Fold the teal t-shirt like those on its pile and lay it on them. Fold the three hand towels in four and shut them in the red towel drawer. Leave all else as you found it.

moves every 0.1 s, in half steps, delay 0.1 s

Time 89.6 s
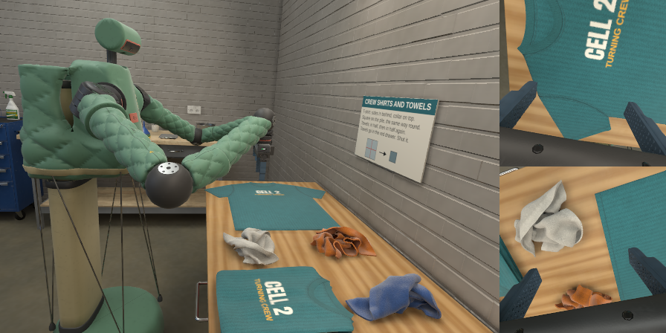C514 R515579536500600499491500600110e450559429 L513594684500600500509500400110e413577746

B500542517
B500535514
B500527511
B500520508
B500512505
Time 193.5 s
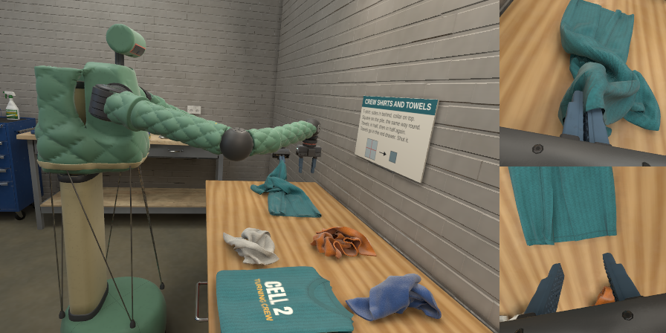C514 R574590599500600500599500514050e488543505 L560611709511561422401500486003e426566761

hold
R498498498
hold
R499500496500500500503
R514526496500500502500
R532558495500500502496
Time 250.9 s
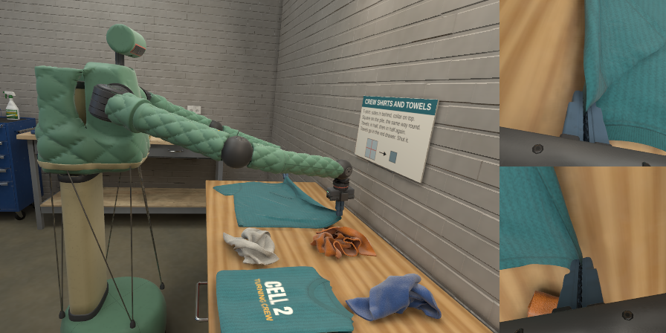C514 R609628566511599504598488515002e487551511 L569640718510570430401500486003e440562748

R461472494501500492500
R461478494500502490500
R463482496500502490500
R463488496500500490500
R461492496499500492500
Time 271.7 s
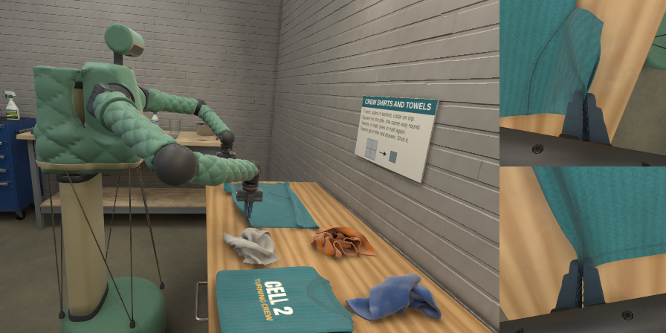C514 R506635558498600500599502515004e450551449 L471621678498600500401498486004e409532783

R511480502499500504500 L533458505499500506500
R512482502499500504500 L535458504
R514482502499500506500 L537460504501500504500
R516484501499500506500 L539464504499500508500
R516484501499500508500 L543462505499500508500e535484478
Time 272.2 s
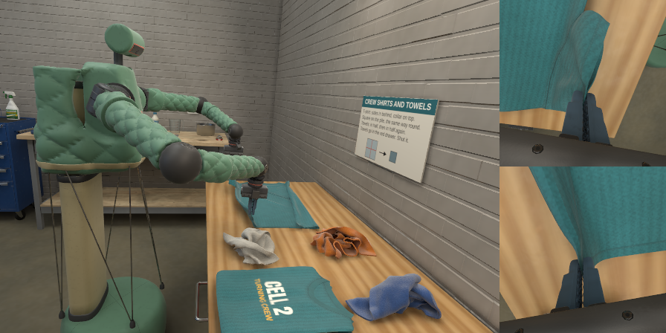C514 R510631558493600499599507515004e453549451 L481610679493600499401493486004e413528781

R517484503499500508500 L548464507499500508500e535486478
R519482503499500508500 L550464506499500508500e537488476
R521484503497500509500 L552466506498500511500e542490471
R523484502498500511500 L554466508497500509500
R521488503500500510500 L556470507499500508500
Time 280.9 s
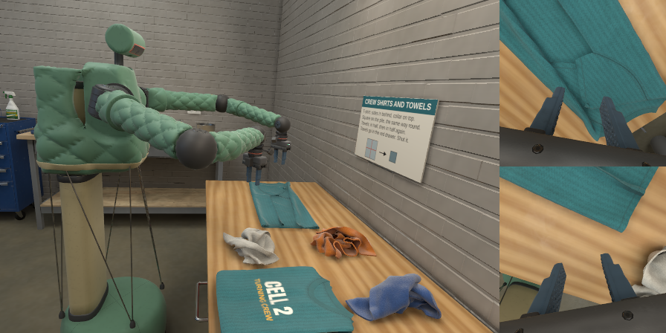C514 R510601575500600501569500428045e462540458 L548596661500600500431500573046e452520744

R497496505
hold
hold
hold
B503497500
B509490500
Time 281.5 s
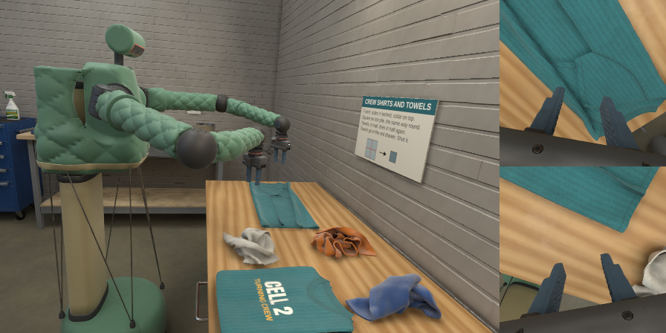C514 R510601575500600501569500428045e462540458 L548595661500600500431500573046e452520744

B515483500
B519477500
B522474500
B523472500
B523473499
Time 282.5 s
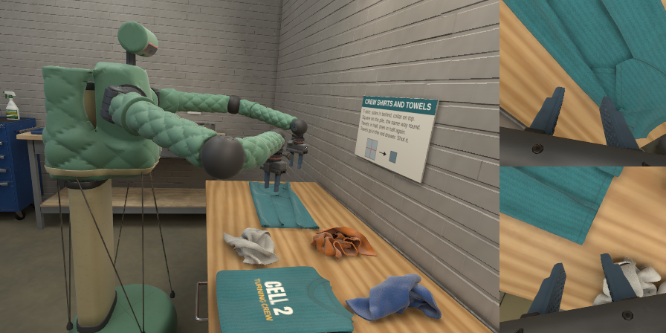C514 R530601557500600501569500427045e482540441 L568596643500600500431500573046e472520727

hold
hold
hold
hold
hold
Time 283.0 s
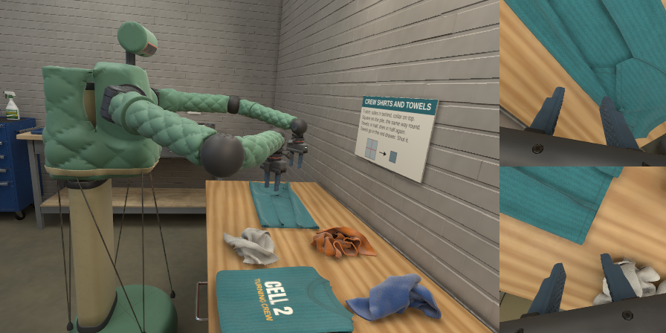C514 R530600558501600500569500427045e482540440 L568595644500600500431500573046e473520727

hold
hold
R494502503500506500500 L500502478500506500500
R492510503500512500500 L504510451500512500500
R492514501500514500500 L508514436500514500500
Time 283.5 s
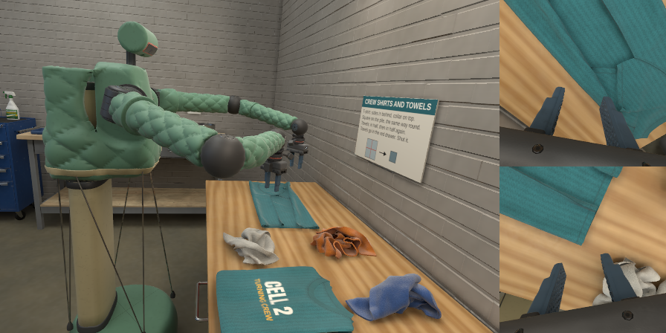C514 R530601558500600501568500426045e482540440 L568596642500600500432500574046e474520725

R494514501500514500500 L508512438500514500500e534516444
R492512503500516500500 L509512440500514500500e533514442
R491510506500516500504 L507512440500516498504e531516442
R491512506500514500500 L505514442500516498500e531522442
R493510505500514500500 L507510440500516500500e532520436
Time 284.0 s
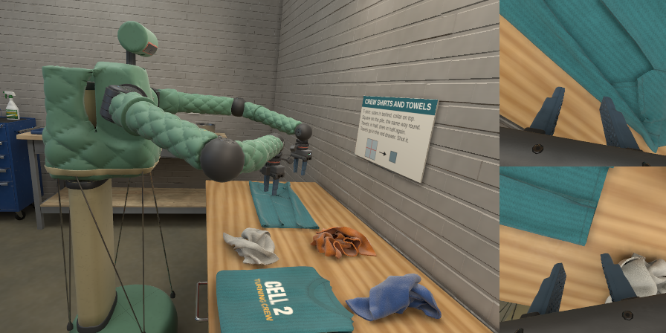C514 R529605558500600501557501418045e481542441 L571600626500600500443500582046e481523714

R490516504498514500500 L507514440500514500500e534526432
R494508503500514498500 L509508440500514500500e526518437
R490514504500516500500 L507514440500514500500e528524433
R490514504500516500500 L505514441500514498500e528524433
R493512505500514500503 L507512440500514498503e524524433
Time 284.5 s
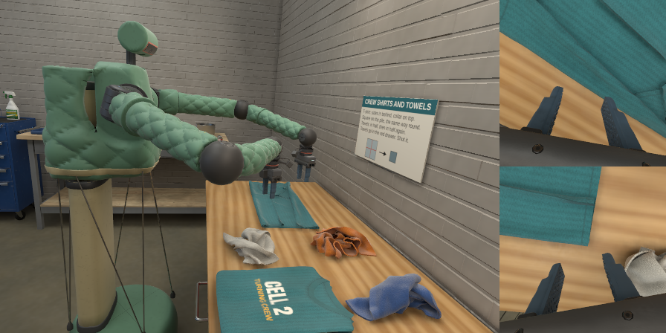C514 R527609558500600500546500411049e481544441 L573604609500600500454499589050e487526701

R493510505500514500500 L509510440498516500500e521524432
R492512503500514500500 L507512440498514500496e523524427
R490514504498514500496 L507514440500514498500e521524428
R490512504498514500500 L507512440500514498500e521522426
R493510505500516500497 L507510440500516500500e518522424
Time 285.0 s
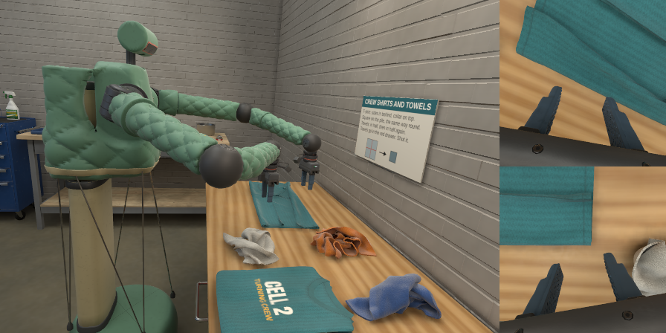C514 R526613559500600500534500406052e481547442 L576608593500600500466500594049e492529687

R492510503500516500500 L507510440500516500500e516522422
R492510503500514498500 L507512442500514498500e514526423
R490512504500514498500 L507512440500514498500e512524421
R490514504500514500500 L507512440500514500505e511524415
R492514503500514500500 L506512438500514500500e508526414
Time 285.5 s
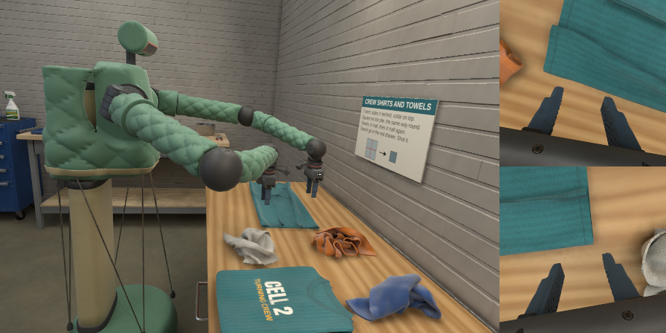C514 R524617560500600500521500402049e481549442 L579612577500600500480500598049e495532671

R495510505500514500500 L507510444500514498497e509524416
R494506503500510500500 L503506465
hold
L496496503498500500500
hold
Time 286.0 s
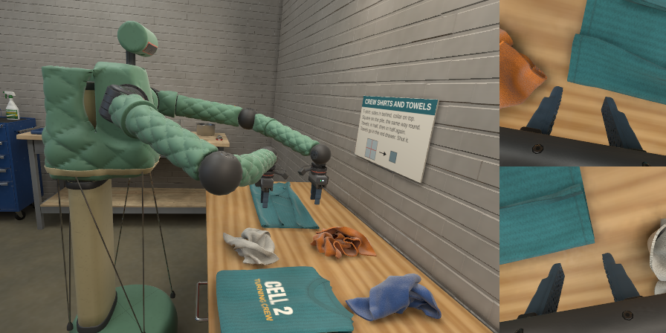C514 R523620560500600500511500401049e481551442 L580615566500600500488500599050e497534660

hold
hold
hold
hold
R498496500 L498496500
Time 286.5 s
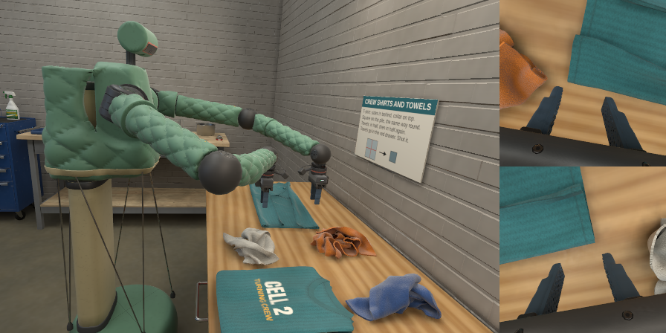C514 R523620560500600500511500401049e480551442 L580615566500600500488500599050e497534660

R498496500
L498496498
hold
hold
hold
R504512499500500500505 L496516501502500500500
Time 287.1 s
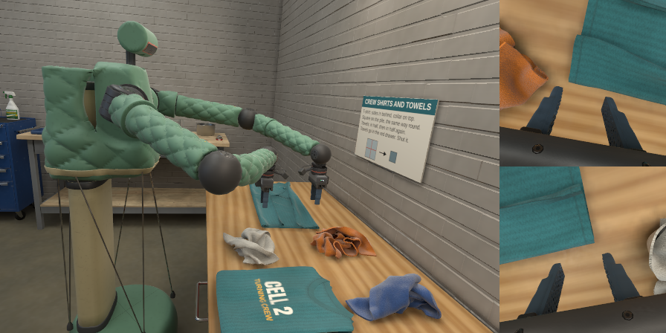C514 R523620560500600500511500401049e480551442 L580615566500600500488500599050e497534659

R510528498502500500500 L496538499504500499504
R512536498504500501500 L495550497
R510534496504500501500 L498548498504500499500
R510532498504500499500 L498542500504500499500
R506530499504500499500 L498538498504500501500e494528452
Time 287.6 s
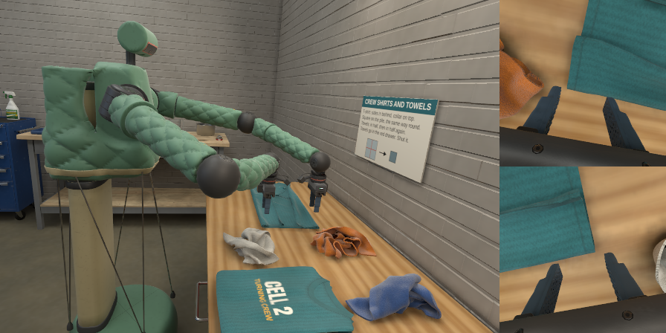C514 R526627559499600502511502401054e479554442 L580625565500600502489498599054e496540656

R504530501504500499500 L496538499
R506528499504500499500 L496536499504500499500
R504526501 L496532503504500499500
R500526502504500499500 L498528500504500499500
R498524502 L498528502
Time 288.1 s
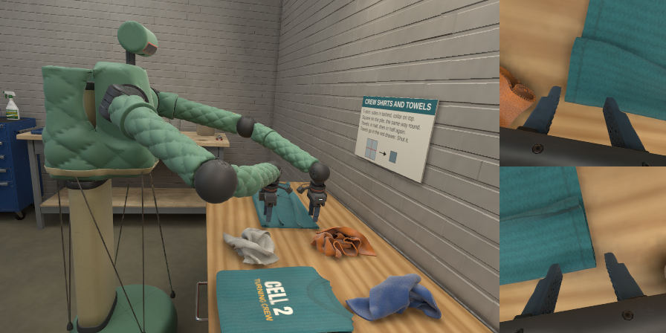C514 R528635558499600506511506401054e478558442 L580635564499600506489494599054e496544650

R498522500 L496526501
R498520502 L497522505
R496522503 L496520503
R496520503 L496518503
R498518500e508506511 L496516501
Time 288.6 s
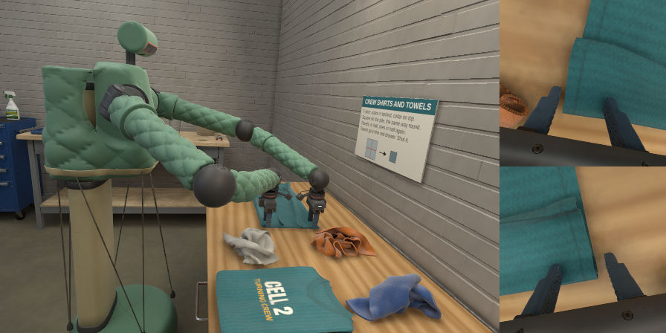C514 R528642559499600507511507401054e477561443 L580642564499600507488493599054e495549648

R498510500e508504509 Le497514466
hold
L498500500
hold
R498502502500500502486 L498500502500500500486
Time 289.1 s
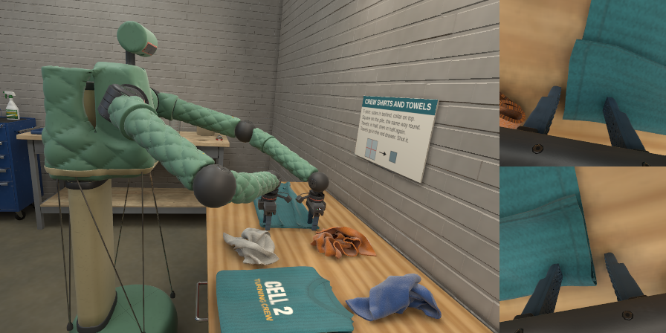C514 R528644558500600507511507401054e477561443 L580645564499600507489493599054e494550646

hold
R498502500500500500500
hold
hold
hold
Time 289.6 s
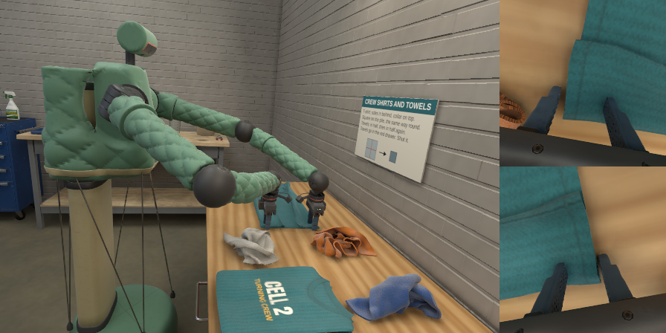C514 R528644559499600507511508401040e477561443 L580645564499600507489493599054e494550646

hold
R498500500498500500490 L496500499498500500490
R498500500498500500490 L496500499498500500490
R498500500498500500490 L496500499498500500494
R496502501498500500494
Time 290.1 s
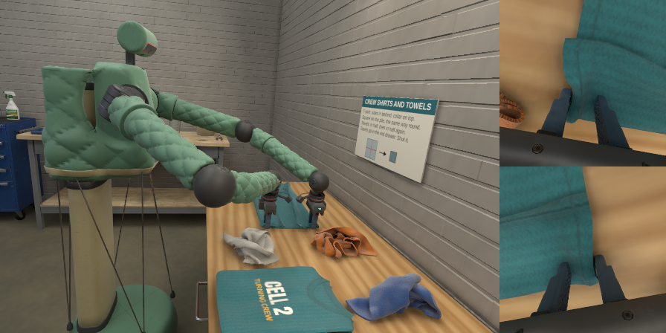C514 R528644559499600507511507401031e477561443 L580645565499600507488492599031e494550646

hold
hold
R498502498500500500490 L496500501498500498490
R498502500500500500490 L496500501498500498490
R498502498498500500497 L498502500500500500497
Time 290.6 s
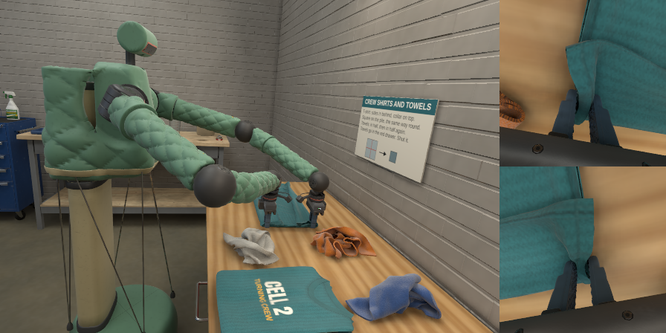C514 R528644559499600508511508401016e477561443 L580644564499600507488493599016e494550646

hold
L496500501498500500496
L496502501498500500493
hold
L498502500500500498507
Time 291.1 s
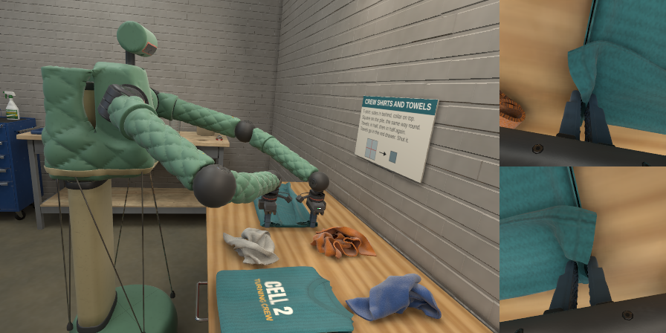C514 R528644559499600507511508401013e477561443 L580644564499600507488493599007e494550646

R496502501498500498493 L496502501500502498495
R496502501498500498493 L496502501498502500495
L496502503498500500493
L496502503500500500495
L496502503500500500500
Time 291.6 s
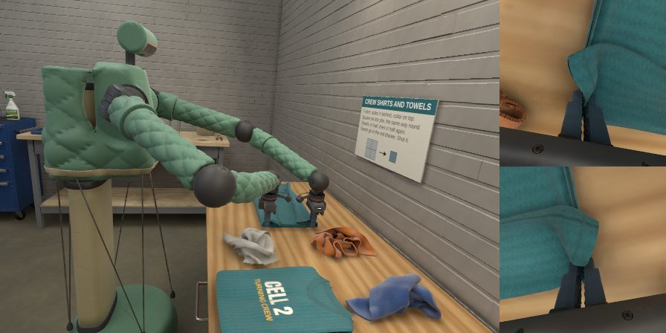C514 R528644559500600507511507401006e477561443 L580644564499600507489493599006e494550647

R496504501500500502490
hold
L496502503500500500490
hold
hold
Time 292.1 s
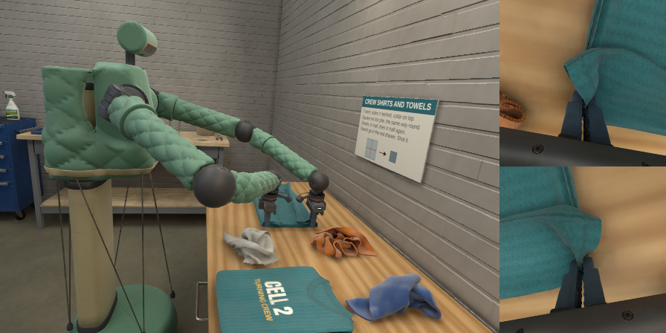C514 R528644559499600507511507401005e477561443 L580644564499600507489493599005e494550646

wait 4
R496486503 L497484505
R495470505 L497468509
R493458509 L496456513
R492452513 L494452515
R492452515 L495450517e504482499
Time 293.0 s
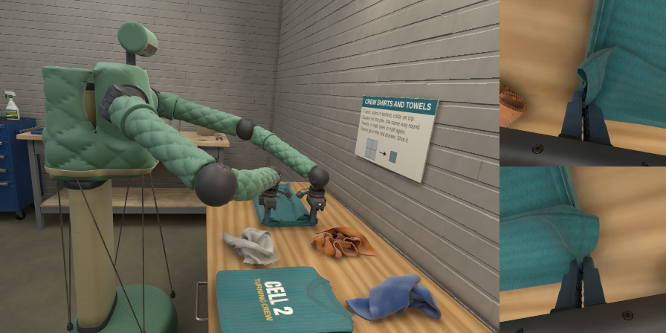C514 R528638560499600507511507401005e478560443 L580639566499600507489493599004e495547650

R494454515 L494452515e504482497
R496454515 L497452517e502484502
R497456517 L497454519e501488504
R496454523 L495454521e499486508
R494454525 L496454525
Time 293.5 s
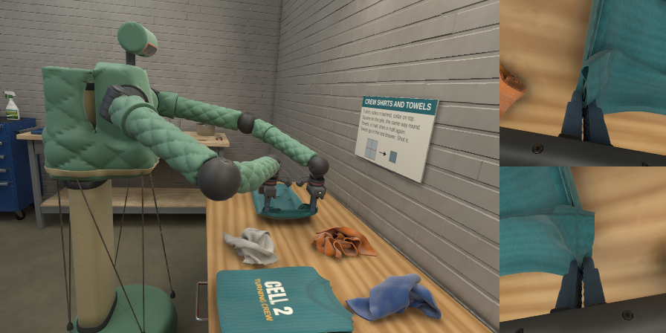C514 R527627563499600507511507401005e480556444 L579627570499600507489493599004e496540657

R494454527 L494452527
R494454527 L495452529
R493452530 L495452531
R493454533e524486526 L493452532
R496456535 L493454533
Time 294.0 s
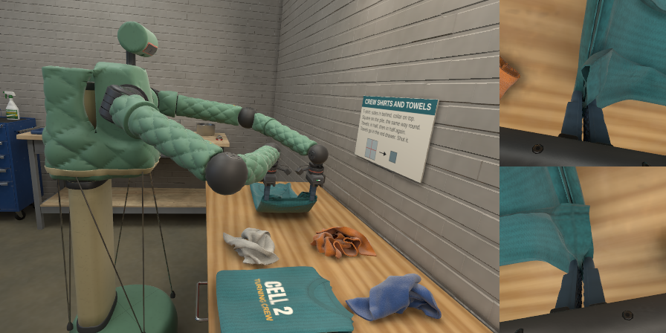C514 R526616571499600507511507401005e484553448 L579615577499600507489493599004e496533666

R496456535 L496454535
R495472521 L496472523e500492500
R497488509
R498496500 L496496499
hold
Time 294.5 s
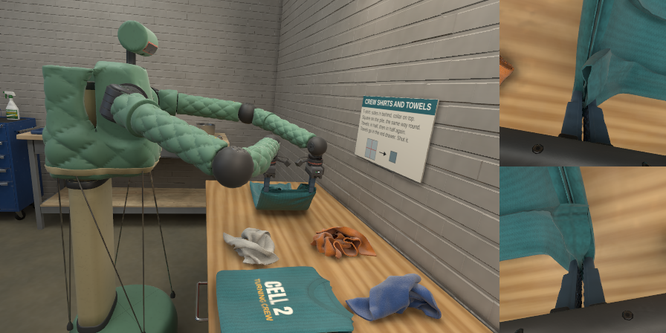C514 R525609576499600507511507401005e488549452 L578609582499600507489493599004e495528672

hold
hold
hold
hold
hold
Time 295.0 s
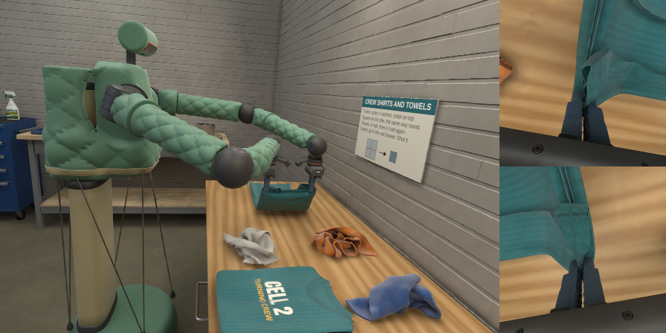C514 R526609576499600507511507401005e489549452 L578609582499600507489493599004e495528672

hold
R495478517 L497478517498498498500
R493460533498500498500 L495460533
R493450546 L495448547
R491452548498500500500 L493450546498498500500
R493454546498500500500 L493452546
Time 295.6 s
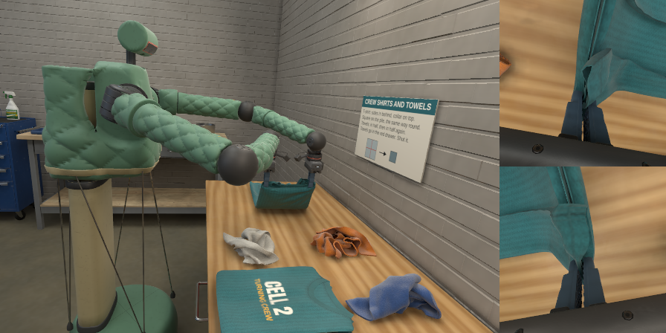C514 R525603581499600506511506401005e492548457 L578603588499600506488494599004e494525679

R493456546498500500500 L493456544498498500500
R493458546498500500500 L493458548498498500500
R493460548498500500500 L494460550498498498500e493484530
R492460552 L492462554498498498500e491484532
R490464554498500498500 L492462554e489490530
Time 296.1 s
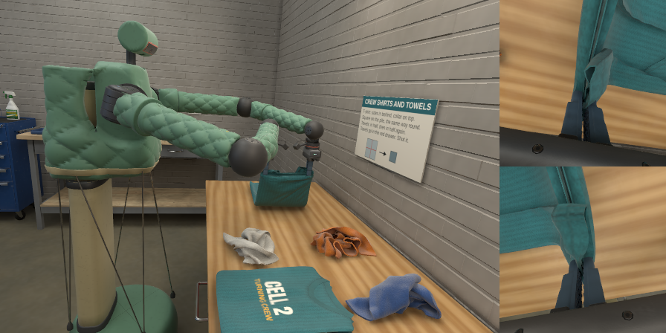C514 R524592593499600504511504401005e499545468 L576592599500600504487496599004e491519691

R491462556498500498500 L491462556498498500500e487494532
R493466556496500499500e528486562 L493466558496498501500e485498531
R493466560e529480566 L493466558
R492466562496500499500e528482571 L491466560496500499500
R490470562496500501500 L490468564496500499500
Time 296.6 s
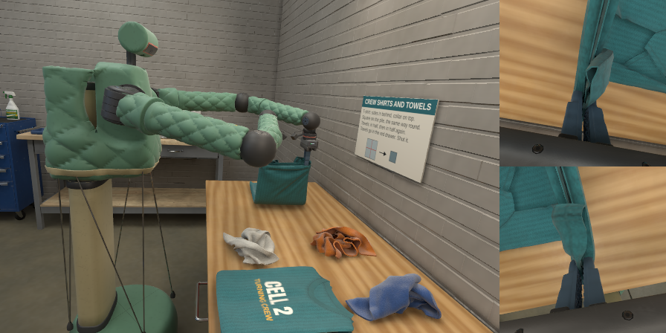C514 R523583607500600502511502401005e507540482 L575583614500600502485498599004e486514703

R490466564496500501500 L492464566496500499500
R490472564496500499500 L492472566496500501500
R492476566 L492478566496500501500e481500533
R492484566496500499500 L492482566496498499500
R492488564496500499500 L492486564496498499500
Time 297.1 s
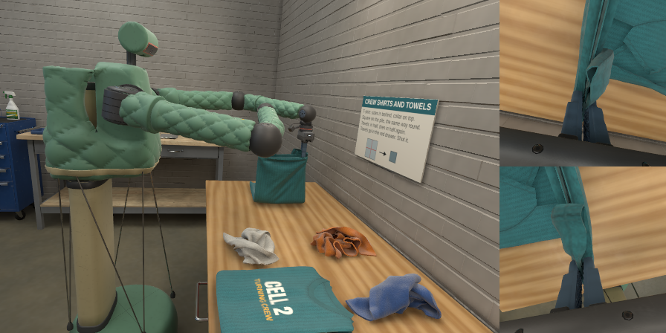C514 R521577624500600498511498401005e512536500 L574577631500600498486502599004e479512717

R490494562496500499500 L492496562496500499500
R492502562496500499500 L492502562496500499500
R492510562496500499500 L492508562494500499500
R492514562496500499500 L492514562494500499500e482522527
R491518560494500499500 L492518562494500499500e482518525
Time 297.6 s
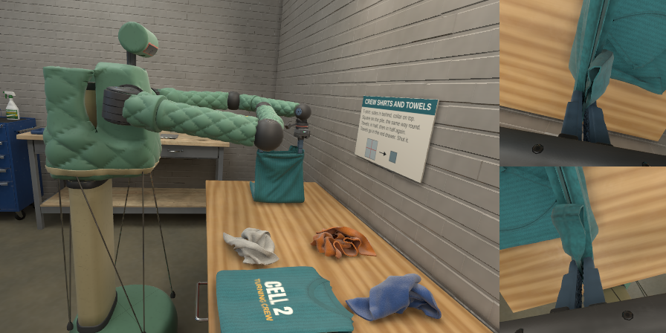C514 R519577641501600494511494401005e515534520 L572576648501600493485507599004e470514730

R491522560494500499500 L492520562496500499500
R491526560496500499500 L493524560494500499500
R491524560496500499500e496486578 L493524560494498499500
R491526556496500499500e497464571 L493528556494500499500
R492524554496500499500 L492526554496500499500
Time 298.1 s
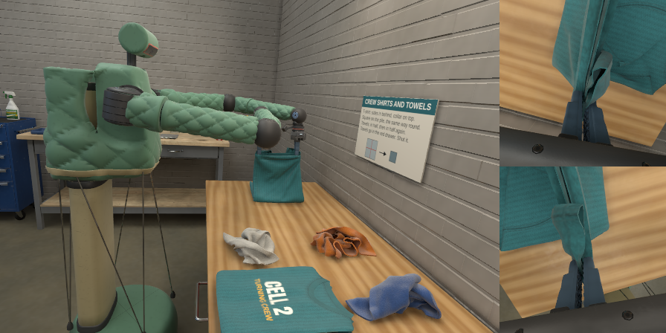C514 R518584658501599488511488401005e515534538 L570583665501599488485512598004e462518740

R492528550496500499500 L492530550496500499500
R493530548494500499500 L493528548494500499500
R493532548493500497500 L493534548494498499500
R493536548 L493538548494498499500
R493538546496498499500 L495538545496500499500
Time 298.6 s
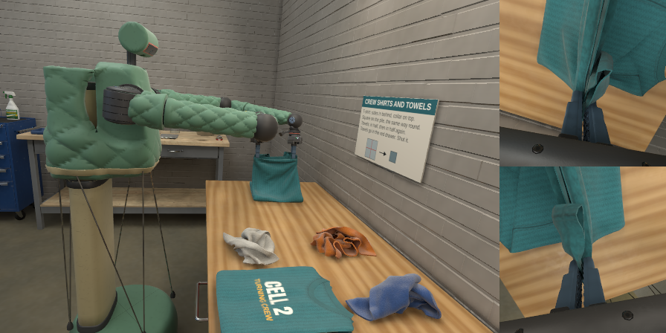C514 R516592672502599483511483402005e513532555 L569592679502599483485517597004e455524747

R493538542494500499500 L495538543496500499500e491524506
R493540542494500499500 L494540541493500497500
R494542539496500499500 L494538541493500497500
R494540535496500499500 L494542537494500499500
R493540533495500497500 L495542531496500499500
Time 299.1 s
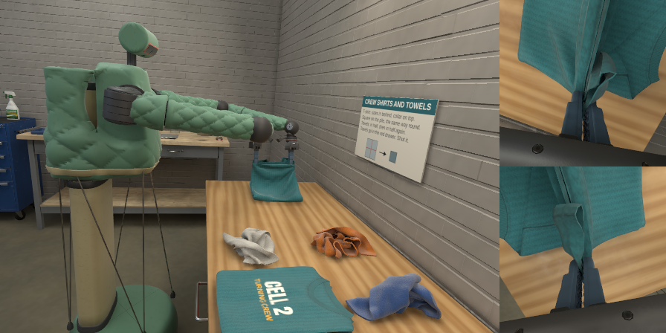C514 R515603684503598478511478403005e508537569 L568603691504597478486522596004e449529751

R495542531496500499500 L495542531496500499500
R495542529 L495542531
R494542527498500498500 L495542529
R494542525 L496542527498498498500e510528488
R496540523498500498500 L496542525e510526488
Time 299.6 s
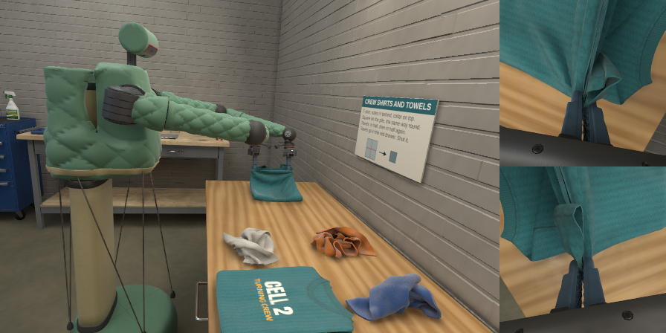C514 R514615693503597475511475404005e503543581 L567615700504597475486525596004e446536753

R495540521 L494540523498500498500
R493540519498500500500 L495540519
R495536519498500498500 L497534517498500500500
R497536517 L498532512498500500500
R496534515 L496532513
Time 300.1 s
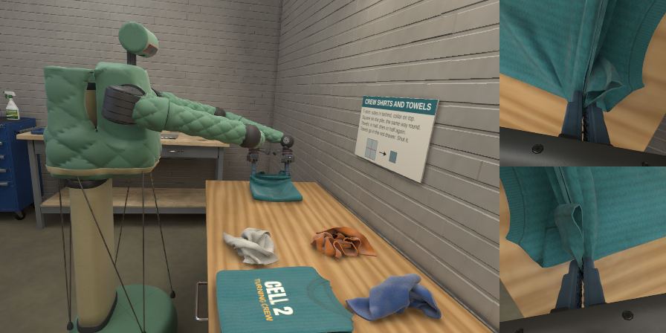C514 R513627699504596473511472404005e498548590 L566627706504596473486527595004e445541753

R496532513 L496530511
R496528515e466540538 L497526509
R496526513e465542536 L497524507
R497526509 L497522507
R499514504 L498512502
